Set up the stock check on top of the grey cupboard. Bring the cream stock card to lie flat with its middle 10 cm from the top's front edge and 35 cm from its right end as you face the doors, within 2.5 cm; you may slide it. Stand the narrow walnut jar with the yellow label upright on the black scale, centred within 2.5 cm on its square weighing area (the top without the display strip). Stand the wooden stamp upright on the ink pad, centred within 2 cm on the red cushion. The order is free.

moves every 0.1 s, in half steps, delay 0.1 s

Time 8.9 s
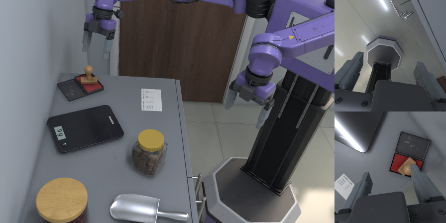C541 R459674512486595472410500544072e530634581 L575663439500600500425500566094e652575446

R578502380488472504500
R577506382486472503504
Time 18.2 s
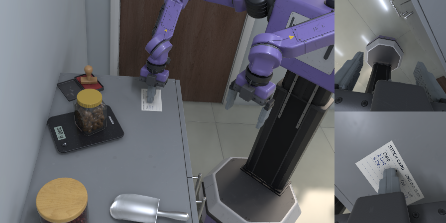C541 R509716508495598483404500530000e536636594 L575663439500600500425500566094e652575446

hold
hold
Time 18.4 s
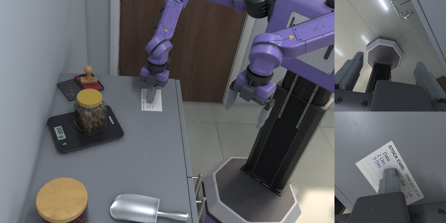C541 R509716508495598483404500530000e536636593 L575663439500600500425500566094e652575446

R502508484
R505508464e489526472
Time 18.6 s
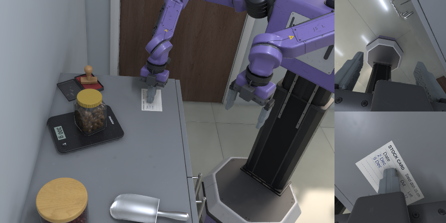C541 R509716508495598483404500530000e536636594 L575663439500600500425500566094e652575446

R507508436
R510510418
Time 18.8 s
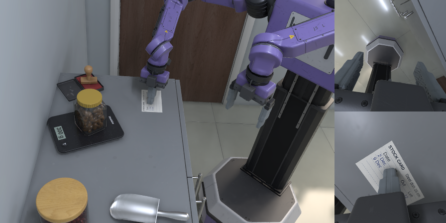C541 R509716505495598483404500529000e535638592 L575663439500600500425500566094e652575446

R508510407500500500500
R509510403
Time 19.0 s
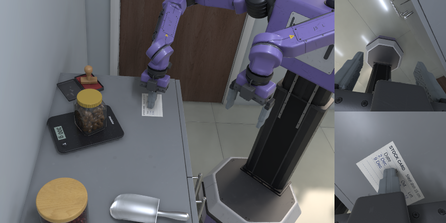C541 R510716498495598483404500530000e533641588 L575663439500600500425500566094e652575446

R510510401
R510508401
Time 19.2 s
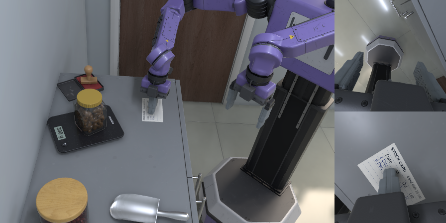C541 R511716490495599484404500530000e531644581 L575663439500600500425500566094e652575446

R511508404
R511508404
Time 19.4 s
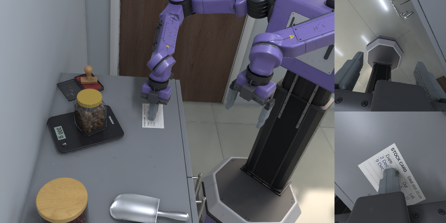C541 R512716482495599484404500530000e530647574 L575663439500600500425500566094e652575446

R509508405
R509508405e504526412
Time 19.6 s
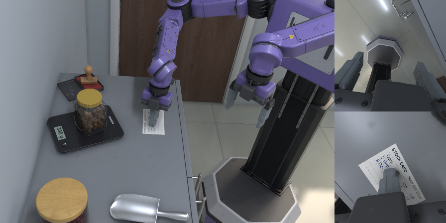C541 R513716475495599484404500530000e529648567 L575663439500600500425500566094e652575446

R509508405
R510508407
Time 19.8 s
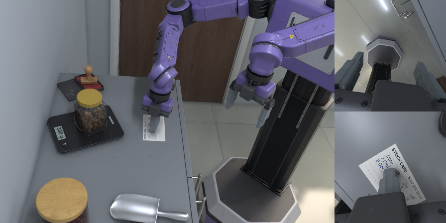C541 R513716467495599484404500529000e529650559 L575663439500600500425500566094e652575446

R509508422
R505508442
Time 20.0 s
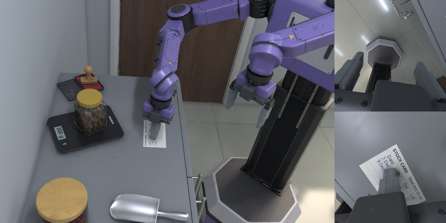C541 R514716459495599484404500529000e530652552 L575663439500600500425500566094e652575446

R504508467
hold
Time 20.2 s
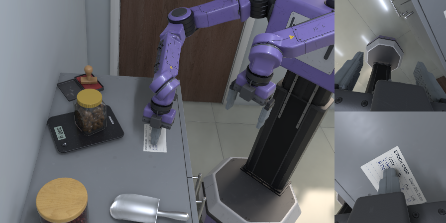C541 R515716455495599484404500530000e531652546 L575663439500600500425500566094e652575446

hold
hold
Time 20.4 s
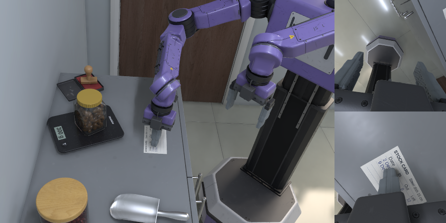C541 R515716454495599484404500530000e531652545 L575663439500600500425500566094e652575446

hold
R498490499
R499466502500500500526
R500428504
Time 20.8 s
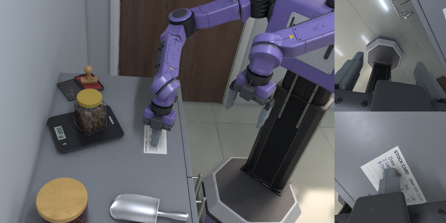C541 R515716454495599484404500529000e531652545 L575663439500600500425500566094e652575446

R502394507500500500540
R505380510500500500540
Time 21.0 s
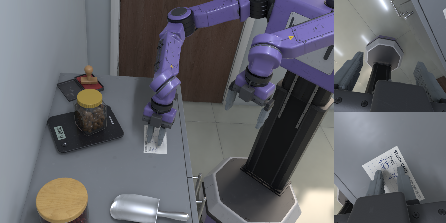C541 R515711454495599484404500530026e530650545 L575664439500600500425500566094e652575446

R504386512500500500524
R503412510
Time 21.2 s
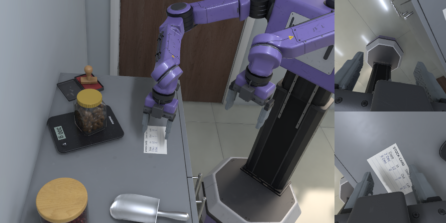C541 R515701454495598483404500529066e529646547 L575663439500600500425500566094e652575446

R502440507
R501468503
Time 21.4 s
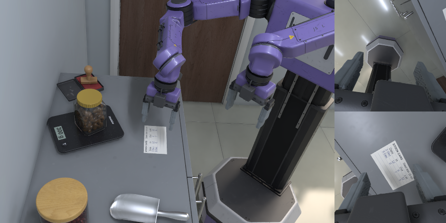C541 R515692455495598483404500530080e528642548 L575663439500600500425500566094e652575446

hold
hold
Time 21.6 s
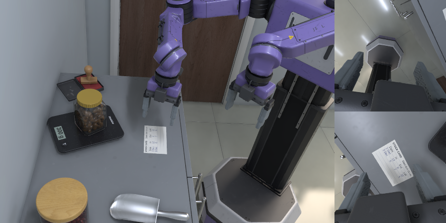C541 R515689456495598483404500530080e527640548 L575663439500600500425500566094e652575446

hold
hold
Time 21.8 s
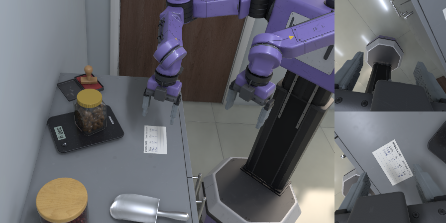C541 R515688456495598483404500530080e527640548 L575663439500600500425500566094e652575446

hold
hold
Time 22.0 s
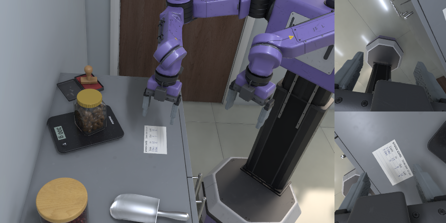C541 R515688456495598484404500530080e527640548 L575663439500600500425500566094e652575446

hold
hold
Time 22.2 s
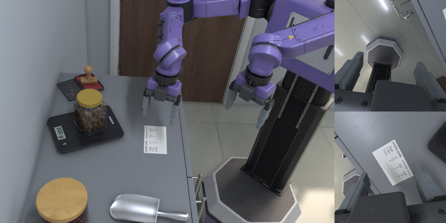C541 R515688456495599484404500530080e527640548 L575663439500600500425500566094e652575446

hold
hold
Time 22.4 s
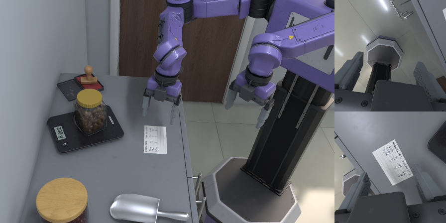C541 R515688456495599484404500530080e527640548 L575663439500600500425500566094e652575446

done
